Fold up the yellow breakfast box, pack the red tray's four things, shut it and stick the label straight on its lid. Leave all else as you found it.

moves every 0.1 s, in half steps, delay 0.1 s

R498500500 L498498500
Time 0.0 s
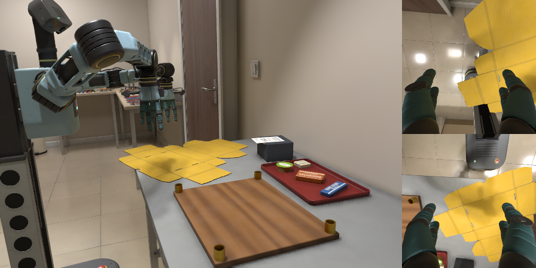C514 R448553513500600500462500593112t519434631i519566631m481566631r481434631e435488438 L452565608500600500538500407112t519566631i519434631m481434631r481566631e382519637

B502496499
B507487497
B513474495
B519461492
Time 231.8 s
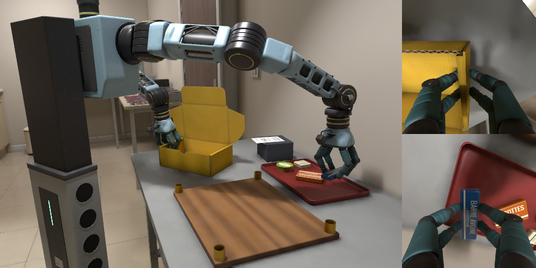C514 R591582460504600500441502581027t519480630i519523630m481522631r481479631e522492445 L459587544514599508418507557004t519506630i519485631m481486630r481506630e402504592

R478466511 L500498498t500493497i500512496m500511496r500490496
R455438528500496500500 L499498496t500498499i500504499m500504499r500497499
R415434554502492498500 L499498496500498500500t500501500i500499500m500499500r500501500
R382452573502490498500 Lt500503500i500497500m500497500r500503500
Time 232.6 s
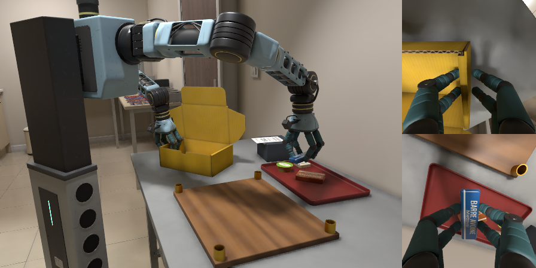C514 R566573477506600501435503576027t519480630i519523630m481522631r481479631e512488427 L460586544514599508417507556031t519521631i519474631m481474631r481520631e403504591

R339492602504484499500e489500488 L483396508t500503500i500502500m500502500
R339492602504484499500 L467390517
R339492602504486499500 L430410537502500498500
R339492602504486501500 L394436560
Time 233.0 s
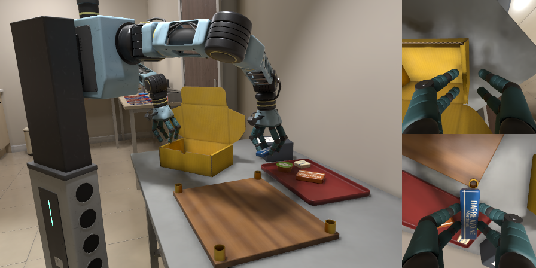C514 R542572493508600503429503570027t519480630i519523630m481522631r481479631e511488426 L456570546514599508418508556032t519524631i519475631m481475631r481524631e398496596

R337492601504486501500 L367460580503500495500e361452567
R337492602504484499500 L358474596
R337492601504484499500 L374482615504500497500
R339494600504484499500 L401486634504502497500
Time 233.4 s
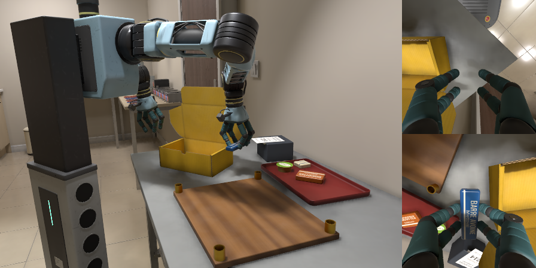C514 R518571509508600505424503565027t519480630i519523630m481522631r481479631e518489435 L437565560517598509418509556032t519524631i519476631m481476631r481524631e375489606

R341494600504486499500e562516643 L433490652504502497500
R343496599504486499500e554518667 L458492666504504497500
R348504596502486502500e539520684 L474494673504504497500
R361520588500486502500e521526684 L483494669503504495500
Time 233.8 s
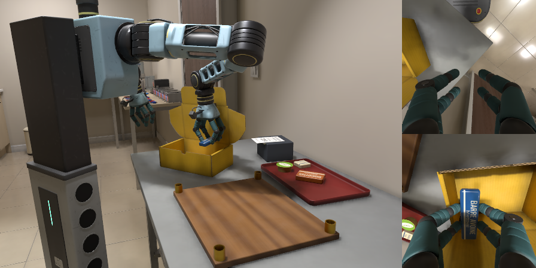C514 R495571524509599507419503559027t519480630i519523630m481522631r481479631e526492458 L429564584519598510419510558032t519524631i519476631m481476631r481524631e352485607

R399554563497490505500 L487494625
R439586541493494507500 L490496573
R473610518491498508500 L496496529
R491616508491498508500
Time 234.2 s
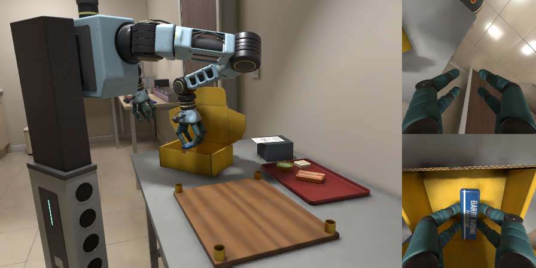C514 R482581533506600504417503555027t519480630i519523630m481522631r481479631e527498478 L427563600521597510420511559032t519524631i519476631m481476631r481524631e345484605

R498598502493500506500
R500572500
R500542498498500502500
L498500498
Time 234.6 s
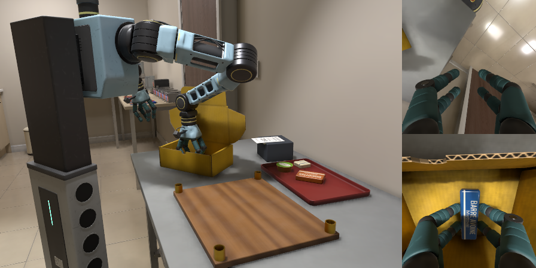C514 R482594534504600501417503555027t519480630i519523630m481522631r481479631e525504482 L428563600521597510420511559032t519524631i519476631m481476631r481524631e345484605

hold
hold
hold
hold
hold
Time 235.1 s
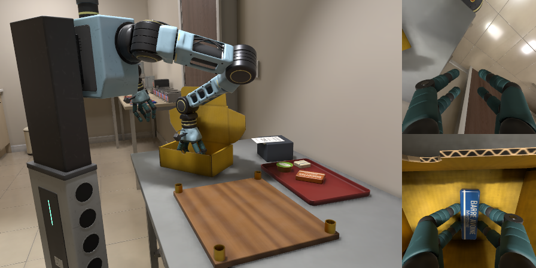C514 R482595533503600501417502555027t519480630i519523630m481522631r481479631e525504482 L428563600521597510420511559032t519524631i519476631m481476631r481524631e345484605

hold
R502500498
L499498496
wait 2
L500500498
hold
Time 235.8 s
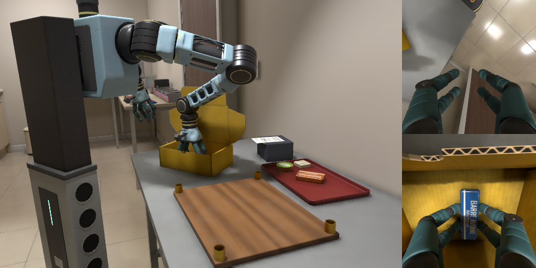C514 R483595533503600501417502555027t519480630i519523630m481522631r481479631e525504482 L428563600521597510420511559032t519524631i519476631m481476631r481524631e345484605

hold
Rt500503500i500494499m500493498r500506499
Rt500501500i500501500m500501500r500501500
Rt500498500i500502500m500502500r500498500
Rt500496500i500504500m500504500r500496500
Rt500489500i500510500m500510500r500489500
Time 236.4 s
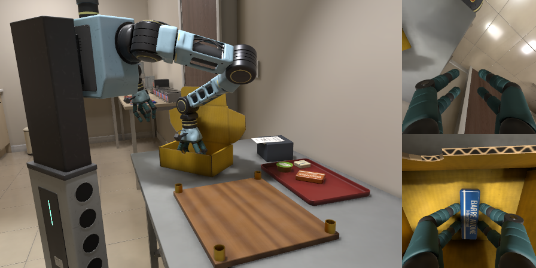C514 R483595533503600501417502555031t519478631i519525631m481524631r481477631e525504482 L428563600521597510420511559032t519524631i519476631m481476631r481524631e345484605

Rt500476500i500525500m500522500r500477500
Rt500480500i500524500r500480500
Ri500522499
Rm500506500
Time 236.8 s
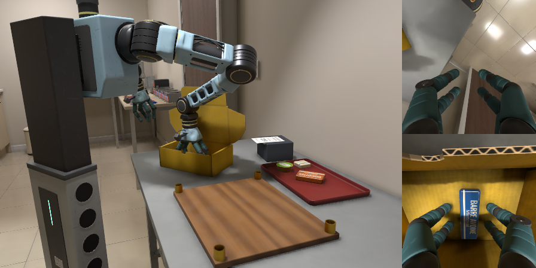C514 R483595533503600501417502555073t519456631i519546631m481543631r481457631e525504482 L428563600521597510420511559032t519524631i519476631m481476631r481524631e345484605

Ri500499500m500502500
R500490500i500494501
R500476500
R498444498504500497500e508474490
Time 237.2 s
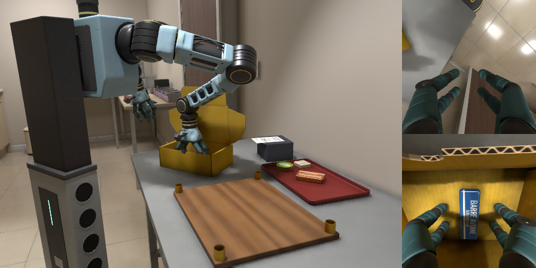C514 R483595533503600501417503555078t519454631i519549631m481546631r481454631e525504481 L428563600521597510420511559032t519524631i519476631m481476631r481524631e345484605

R495408495507500494500e514458477
R507386484511506494500e515446454
R528380468511516494500
R562402445509530496500
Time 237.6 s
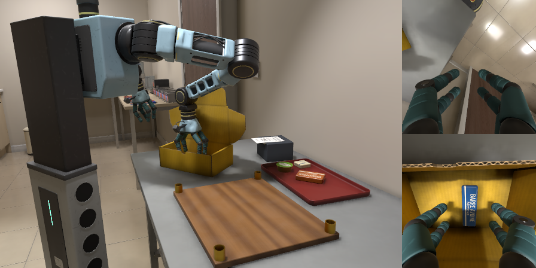C514 R483581533506600505417502556076t519454631i519547631m481546631r481454631e527497475 L428563600521597510420511559032t519524631i519476631m481476631r481524631e345484605

R598438419506546499500
R627470401502560502500
R643488389501568504500
R648496386499572504500
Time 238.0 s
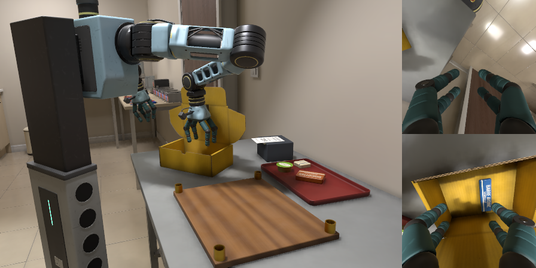C514 R498572521507600506433500574076t519454631i519547631m481546631r481454631e524491449 L428563600521597510420511559032t519524631i519476631m481476631r481524631e345484605

R650498384499572504500
R653500387499572504500
R657500390499574504500
R662502402499574504500e461494449
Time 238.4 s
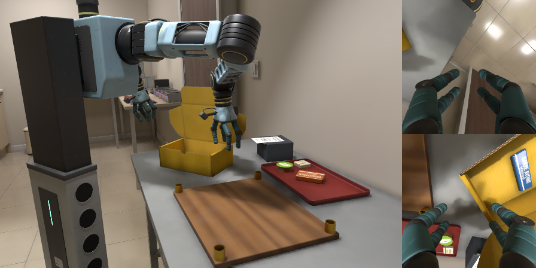C514 R520571505506600504465499594076t519454631i519547631m481546631r481454631e514488430 L428563600521597510420511559032t519524631i519476631m481476631r481524631e345484605

R668506415499574504500e482500481
R676510430499574504500e508506511
R681512445499574504500
R683516457499574504500
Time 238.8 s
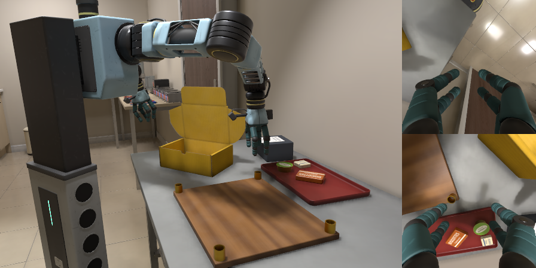C514 R546573492503600501503499600076t519454631i519547631m481546631r481454631e513488429 L428563600521597511420511559032t519524631i519476631m481476631r481524631e345484605

R685514465499574504500
R665526470498564502500
R632544477500550500500
R587550484500534498500
